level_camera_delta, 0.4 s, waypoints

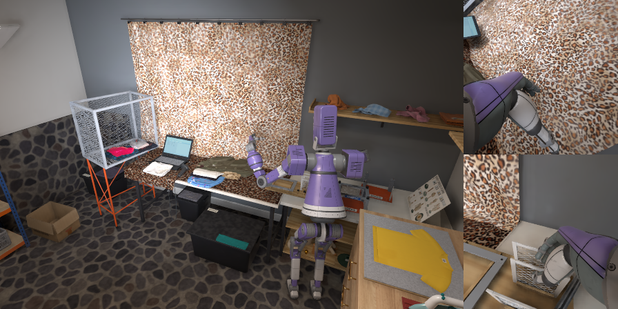R 703 1199 2078, -39 91 17, 42 1 91, 24, tips 15 28 124, 23 67 125, 6 67 125, -10 40 66. L 241 883 2193, 77 2 64, 64 0 -77, 96, tips 15 12 123, 21 -106 124, 4 -106 125, -13 -107 122. Base. Camera 1340, 0 43 90, 100 -1 0

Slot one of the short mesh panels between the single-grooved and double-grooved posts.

R498523501500500500496t500501501i500499500m500498501r500501500 L500500500500500500500m500500500 B500500500
